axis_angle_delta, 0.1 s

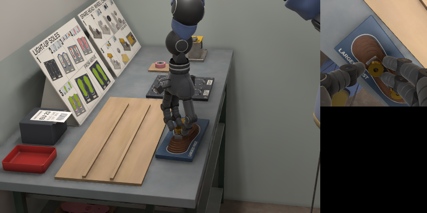R 603 -127 79, 0 0 -100, 38 -93 0, 28, tips 0 -26 177, 15 25 178, -15 25 178. Camera 870 1295 789, -13 -90 -41, -99 16 -3

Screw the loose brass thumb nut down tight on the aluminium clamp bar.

position: -0.1 -0.1 0.0; rotation: 0.00 0.00 1.00 24.9; gripper: 2.8; thumb: 0.0 0.0 0.0; index: 0.0 0.0 0.0; middle: 0.0 0.0 0.0
